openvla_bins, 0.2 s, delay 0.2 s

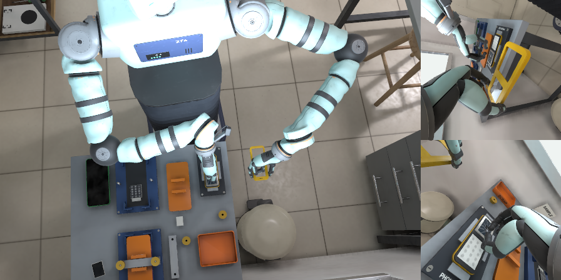R 1 102 1149, -1 25 97, 11 96 -25, 1, tips 15 29 90, 16 50 91, 6 36 62. L 164 112 1115, 5 70 71, 99 -10 3, 28, tips 13 -12 104, 13 -68 105, 5 -38 52. Camera 1179, 0 -26 -97

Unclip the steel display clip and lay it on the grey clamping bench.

128 130 134 128 128 128 4 128 128 128 128 128 128 128 128 128 128 128 128 128 128 128 43 128 128 128 128 128 128 128 128 128
